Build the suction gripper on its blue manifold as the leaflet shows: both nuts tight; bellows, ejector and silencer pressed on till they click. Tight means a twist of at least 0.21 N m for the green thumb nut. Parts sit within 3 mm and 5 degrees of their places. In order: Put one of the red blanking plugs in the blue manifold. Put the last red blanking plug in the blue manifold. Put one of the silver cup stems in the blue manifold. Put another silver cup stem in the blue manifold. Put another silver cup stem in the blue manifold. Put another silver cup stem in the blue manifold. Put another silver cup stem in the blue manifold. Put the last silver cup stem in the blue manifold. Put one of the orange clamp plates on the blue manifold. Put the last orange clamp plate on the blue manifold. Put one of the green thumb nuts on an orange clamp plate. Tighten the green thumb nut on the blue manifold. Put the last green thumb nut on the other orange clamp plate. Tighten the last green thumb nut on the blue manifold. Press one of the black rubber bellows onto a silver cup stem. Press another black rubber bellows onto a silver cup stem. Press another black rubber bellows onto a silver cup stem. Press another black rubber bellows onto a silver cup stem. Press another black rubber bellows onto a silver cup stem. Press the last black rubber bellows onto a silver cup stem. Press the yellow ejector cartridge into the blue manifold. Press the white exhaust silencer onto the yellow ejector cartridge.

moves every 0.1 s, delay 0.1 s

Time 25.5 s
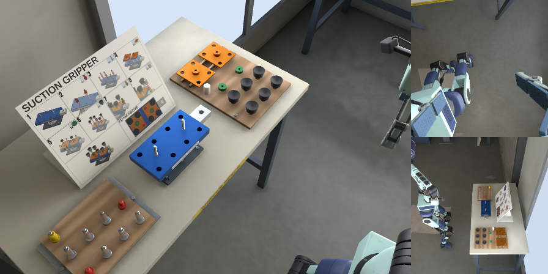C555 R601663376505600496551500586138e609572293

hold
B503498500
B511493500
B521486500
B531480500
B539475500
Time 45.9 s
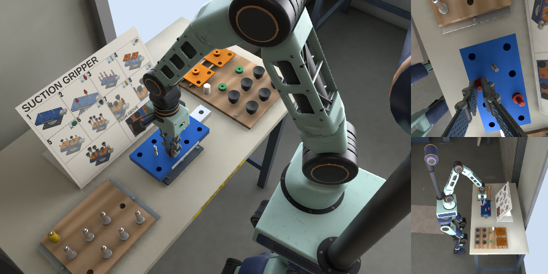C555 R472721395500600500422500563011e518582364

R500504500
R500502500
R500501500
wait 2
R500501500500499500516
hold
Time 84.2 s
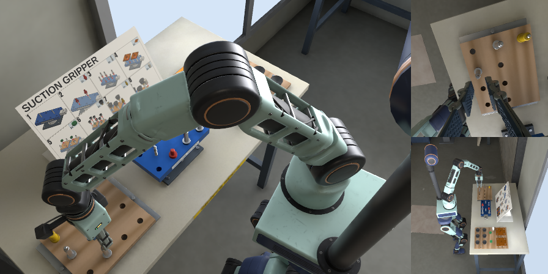C555 R433722327501600500422500563028e500596335

R499502500
hold
R501500500
hold
hold
R500506500
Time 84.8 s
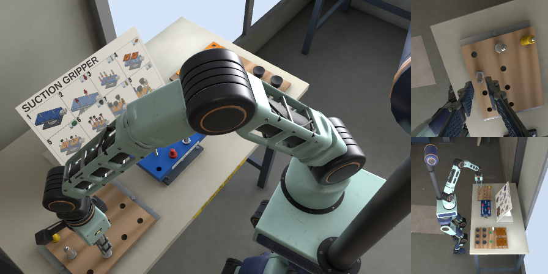C555 R432723327500600500422500563028e500596335

R500513501
R500519501
R500522500
R500520499
R500513499
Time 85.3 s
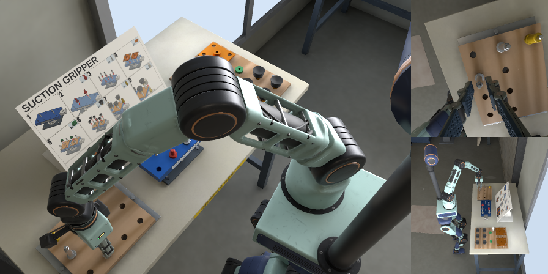C555 R432731327500600500422500563028e496600335

R500506500
hold
hold
R500500500500500500472
hold
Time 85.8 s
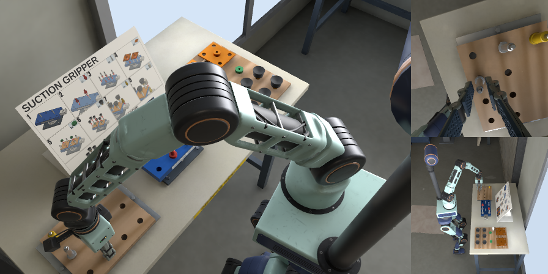C555 R432734327500600500422500563028e495601335

hold
hold
hold
hold
hold
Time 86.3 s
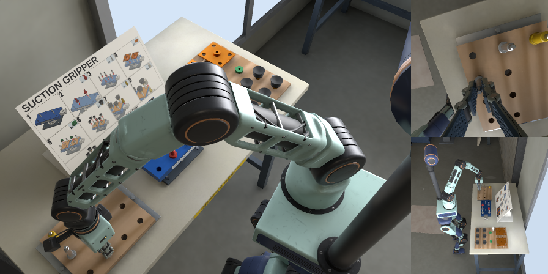C555 R432734327500600500422500563012e495601335

R500494500
R500486500
R501473503
R502462508
R505459520
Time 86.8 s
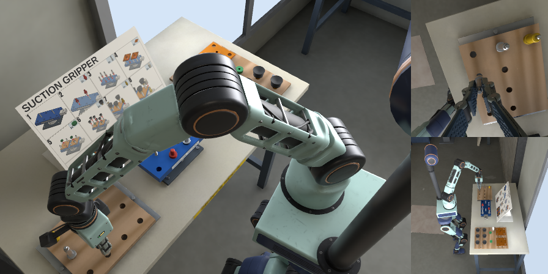C555 R433723329500600500422500562012e500595337

R509464533
R511472543
R511477547e517485518
R512482549
R513484550
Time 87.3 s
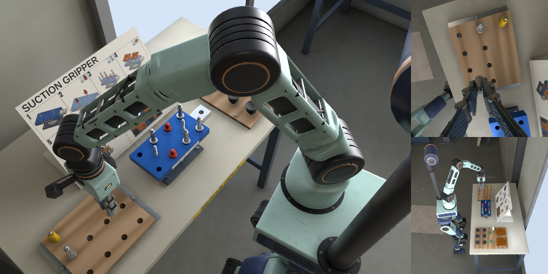C555 R437708348499600499422500562012e509587345

R513488552
R513492552
R513496552
R513499552
R512507551
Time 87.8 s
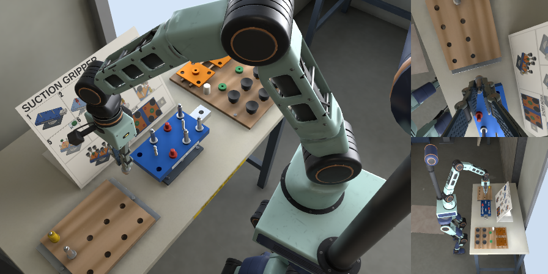C555 R445704380500600499422500562012e514583358

R511515547
R508519532
R504519516
R501513505e493505499
hold
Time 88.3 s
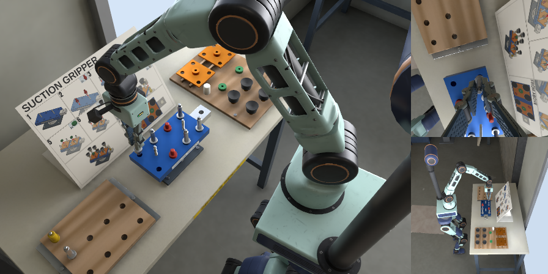C555 R448712395500600500422500562012e510586365

hold
hold
hold
R500502500
R500504500
R500505500
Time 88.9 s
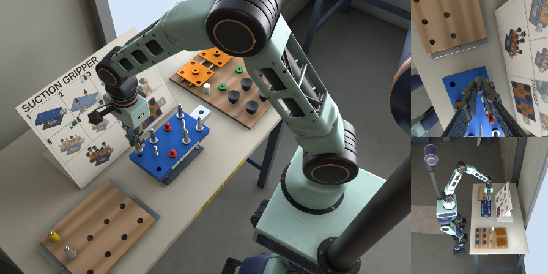C555 R448713395500600500422500563012e510587364

R500505500
R500505500
R500505500
R500505500
R500505500
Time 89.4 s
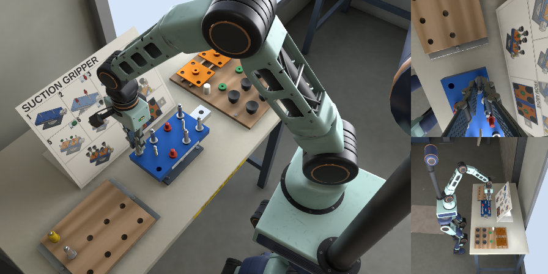C555 R448716395500600500422500562012e508588365

R500505500
R500505500
hold
hold
R500502500500500500516
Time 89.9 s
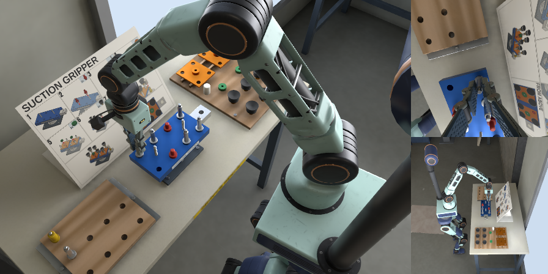C555 R448718395500600500422500562012e507588365

hold
hold
hold
hold
hold
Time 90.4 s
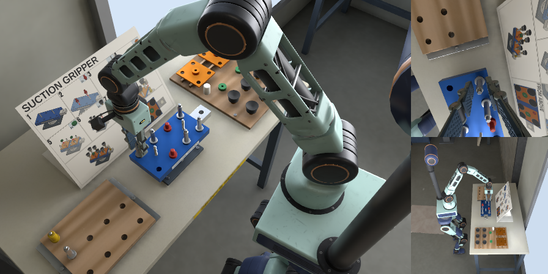C555 R448718395500600500422500562028e507589365

R500495500
R500485500
R500473500
R500460500
R496457493
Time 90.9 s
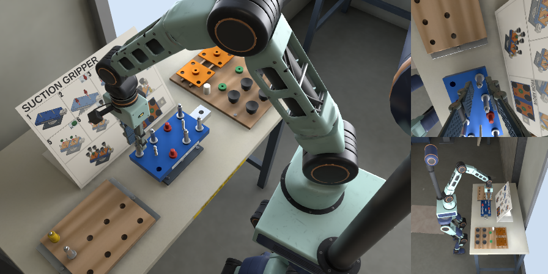C555 R448707395500600500422500562028e513584364

R487469477
R477484462
R474498455
R474505455
R473509454e482511481
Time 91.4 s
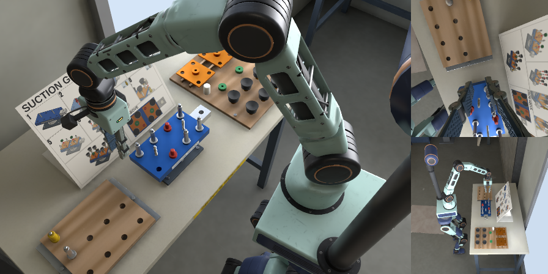C555 R438699376500600500422500563028e512585357

R472511454
R473513455
R474514455
R474515456
R474517456
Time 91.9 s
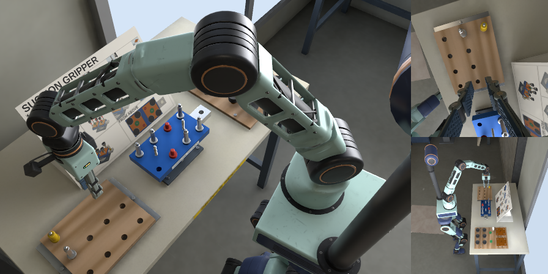C555 R423706351501600500422500563028e500594347

R475519457
R476521459
R477524462
R480525467e482526482
R487522479e488519486
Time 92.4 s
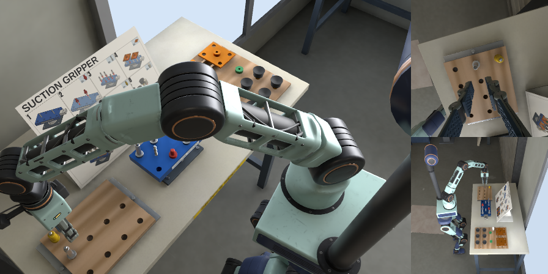C555 R411718329501600500422501563028e489608337

R494516490
R498508498
R499502499
R500500500
hold
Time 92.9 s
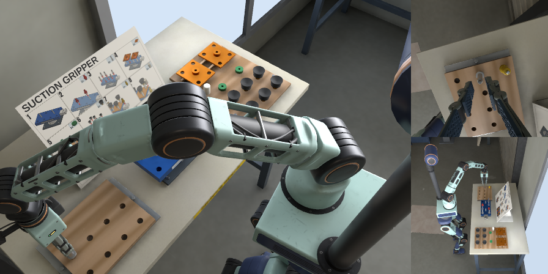C555 R409723326500600500422500562028e487611335

R500502501
R500509500
R500517500
R500522500
R500521501
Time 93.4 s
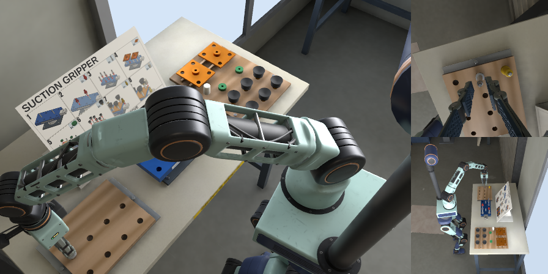C555 R409729326500600500422500562028e485614334

R500517501
R500510500
hold
R500501500
hold
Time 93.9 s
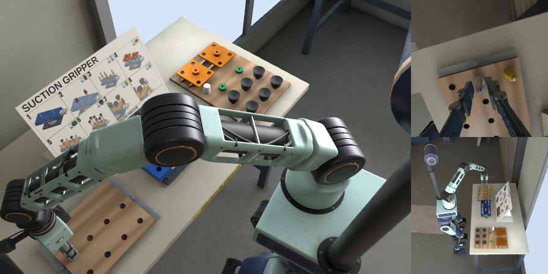C555 R409734326500600500422500562028e484616334

R500500500
R500500500500500500472
hold
hold
hold
hold
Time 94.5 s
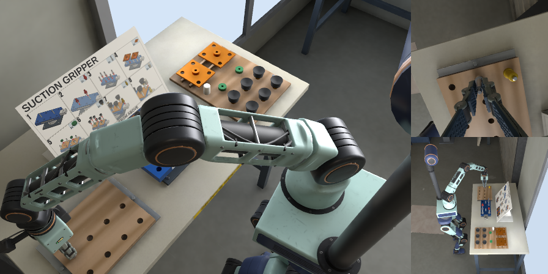C555 R409734326500600500422500562012e484616334

hold
R500497500
R500490500
R500480500
R500467500
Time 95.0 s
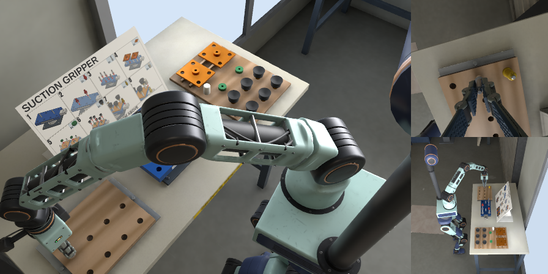C555 R409730326500600500422500562012e485614335

R505459504
R516461516
R526468527
R532475533
R535481535
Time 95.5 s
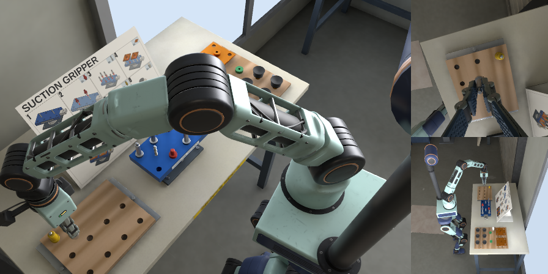C555 R419711336499600500422500562012e497598341

R537485537e528474514
R538488537e527477513
R537490537e526479514
R536492538
R537494539
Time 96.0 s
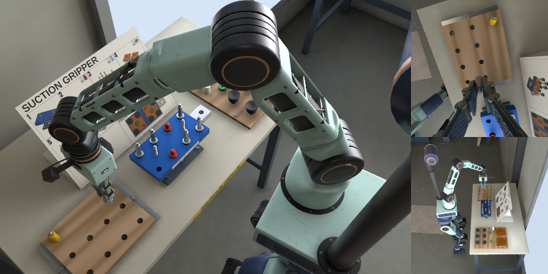C555 R439705357499600500422500562012e512584349

R538497538
R538500538
R536504537
R534511535
R528517529
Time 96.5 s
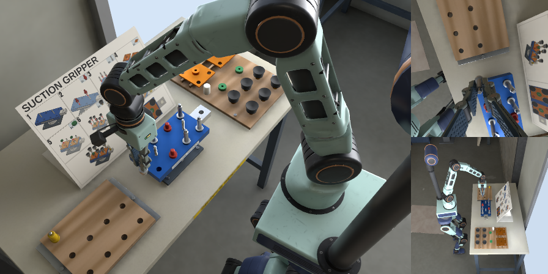C555 R458706378500600499422500562012e523579357

R518519518
R508516508
R502509502
hold
hold
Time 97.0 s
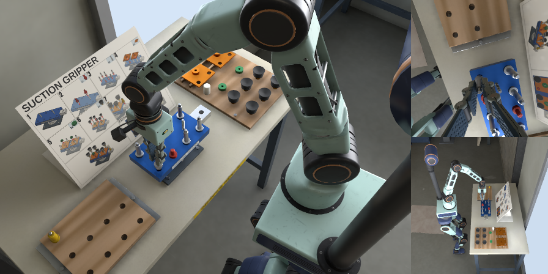C555 R463712383500600500422500562012e521579360

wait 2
R499502500
R499504500
R500505500
R500505500
R500505500
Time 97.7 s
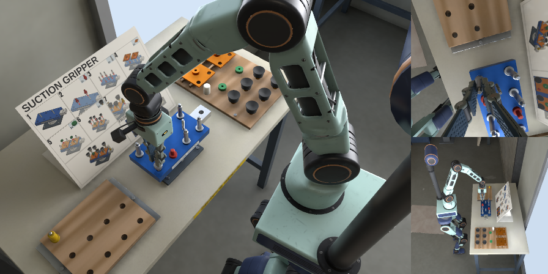C555 R463714383500600500422500563012e520580360

R500505500
R500505500
R500505500
R500505500
R500504500
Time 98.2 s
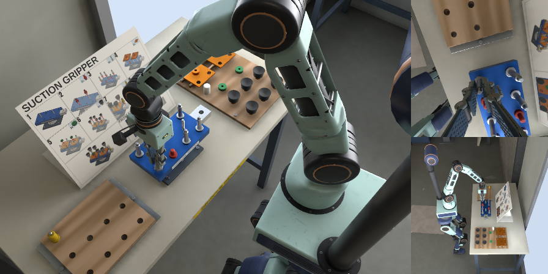C555 R463717383500600500422500563012e518581360

hold
hold
R500500500500500500530
hold
hold
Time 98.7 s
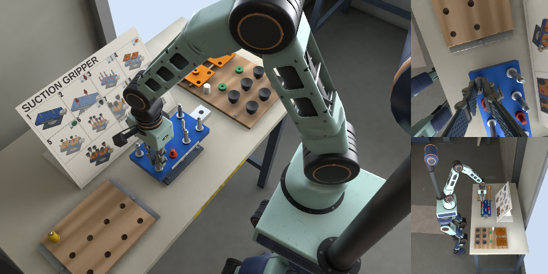C555 R463718383500600500422500563014e517581360

hold
hold
hold
hold
R500492500
R500481500
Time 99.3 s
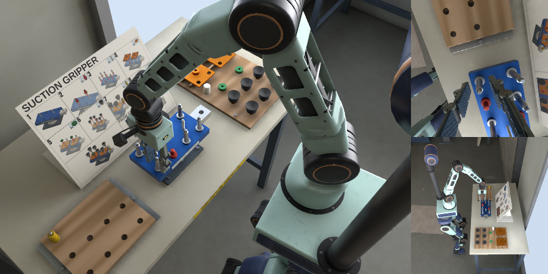C555 R463718383500600500422500563042e518581360

R501469504
R502460509
R506466523
R509479539
R511491548e499501510
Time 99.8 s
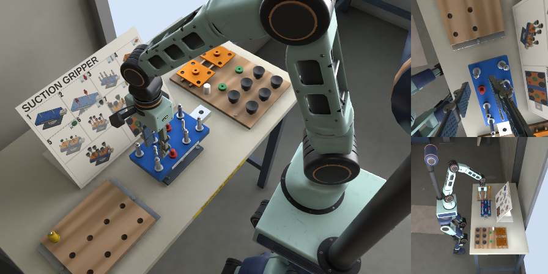C555 R464702388500600500422500563042e528577360

R511498550
R511504550
R512507551
R512508550
R511509549
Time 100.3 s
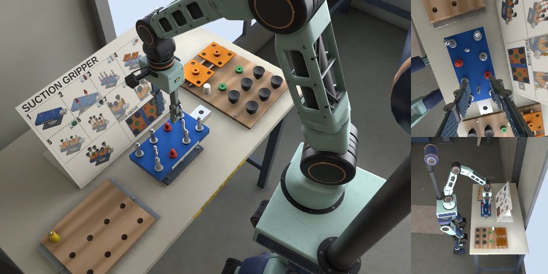C555 R471701418500600499422501562042e523580371

R511511549
R511513548
R511514548
R511514548
R511515549e490519528
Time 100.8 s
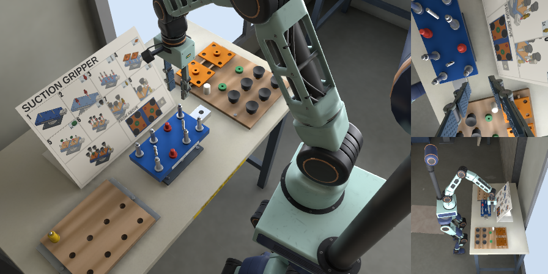C555 R477708445501600499422501562042e517588387

R511516548e491521529
R511518548e494523531
R511518546e497524531
R511519546e498527532
R510521547e499529532
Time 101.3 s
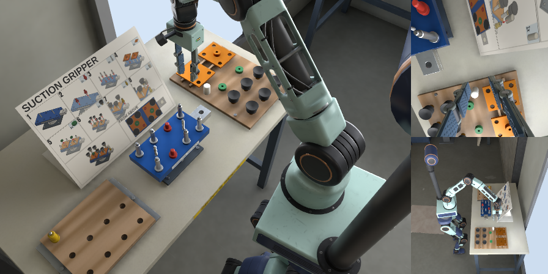C555 R483717471501600499422501562042e513602405

R510524544e500532532
R509525541e501533529
R506523529
R503519517
R501511507
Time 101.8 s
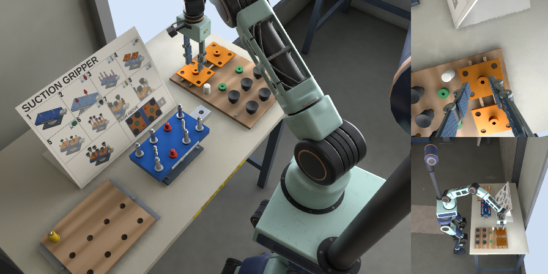C555 R487730491501600499422501562042e514619419

hold
R500500501
hold
hold
R500506499
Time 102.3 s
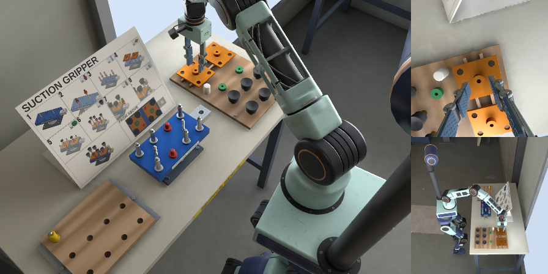C555 R487732492500600500422500562042e514619419

R500513498
R500515499
R500512500
R500508500
hold
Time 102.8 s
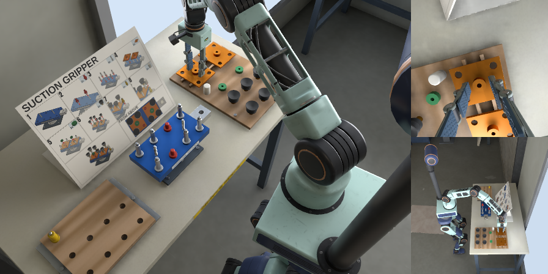C555 R487738492500600500422500562042e513622421

hold
hold
R500500500500500500460
R500500500500500500460
R500500500500500500461
hold
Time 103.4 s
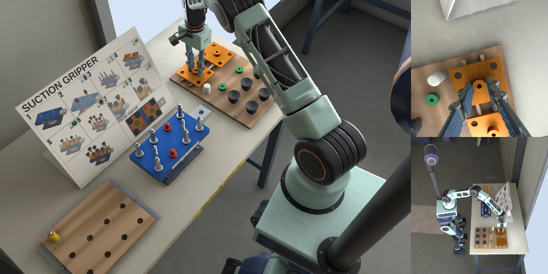C555 R487738492500600500422500562027e513622421

hold
hold
R500497500
R500491500
R500480499
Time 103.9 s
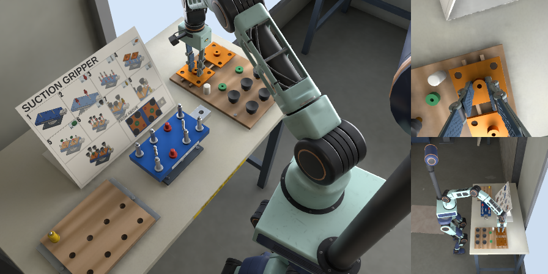C555 R487737492500600500422500562027e513621420

R500468498
R499458495
R497453488
R494453480
R492456473e501469471
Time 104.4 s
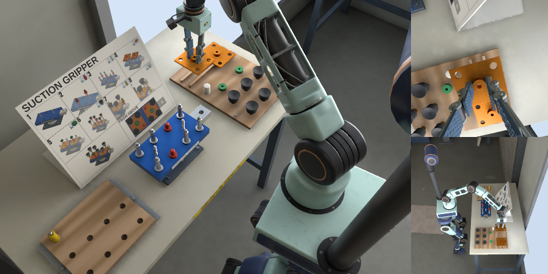C555 R486715487500600500422500562027e516607412

R491461467e500470469
R488466461e503471467
R488472458e505473467
R487477455e505476467
R486481453e506478467
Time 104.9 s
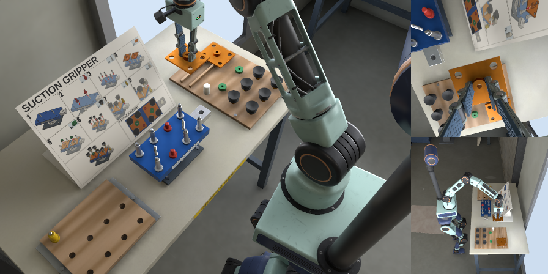C555 R480697465500600501422499562027e518591393

R486485451e507481469
R486489450e508482470
R486492450e508485472
R486495451
R486498450
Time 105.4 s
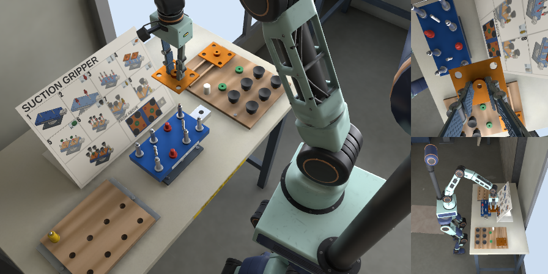C555 R473692438500600501422500563027e523582377

R486500449
R486503450
R486506451
R486510451
R486514452
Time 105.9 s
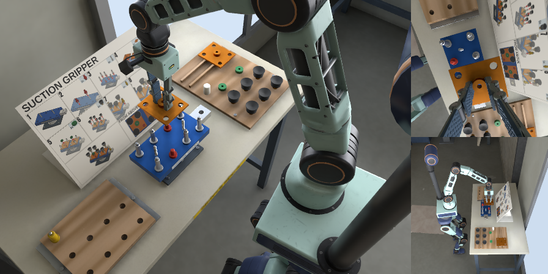C555 R465695411500600500422500563027e526578367

R487519456
R490522464
R494522478
R497517490
R499508497
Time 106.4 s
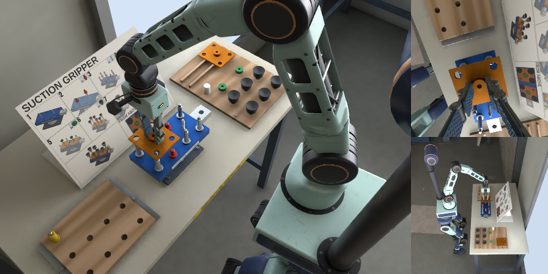C555 R461705395500600500422500563027e522580363

hold
hold
hold
R500500500
R500502500
R499504500
